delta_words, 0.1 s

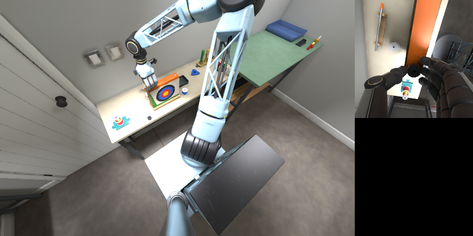R -204 604 614, 0 100 0, 68 0 -74, 31, tips 0 -28 176, 30 24 178, 0 27 178, -30 24 177. Base. Camera 864, 0 87 49, 100 0 0

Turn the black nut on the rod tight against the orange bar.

R near 1 cw 11 close 16t500518493i500491497m500489497r500491497 B500500500
